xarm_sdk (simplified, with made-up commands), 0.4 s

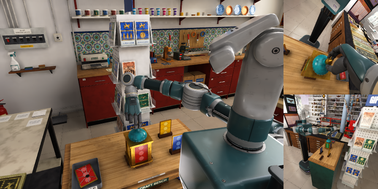R 482 183 1023, 0 0 -100, -100 2 0, 20, tips 15 28 124, 24 64 125, 6 62 125, -10 40 63, -21 39 56. Base. Camera -198 266 1482, 91 -15 -40, -17 -99 -2
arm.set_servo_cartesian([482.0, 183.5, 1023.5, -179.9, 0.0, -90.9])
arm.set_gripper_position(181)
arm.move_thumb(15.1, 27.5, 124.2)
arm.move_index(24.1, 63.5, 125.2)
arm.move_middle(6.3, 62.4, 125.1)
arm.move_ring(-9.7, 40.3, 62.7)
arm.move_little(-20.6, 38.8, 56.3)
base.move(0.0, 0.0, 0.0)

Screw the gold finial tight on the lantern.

arm.set_servo_cartesian([482.2, 183.0, 1023.5, -179.8, 0.0, -127.8])
arm.set_gripper_position(52)
arm.move_thumb(16.2, 42.0, 120.3)
arm.move_index(22.9, 56.3, 123.4)
arm.move_middle(6.0, 55.1, 122.2)
arm.move_ring(-9.7, 40.3, 58.8)
arm.move_little(-20.6, 39.3, 53.7)
base.move(-0.1, 0.0, 0.0)
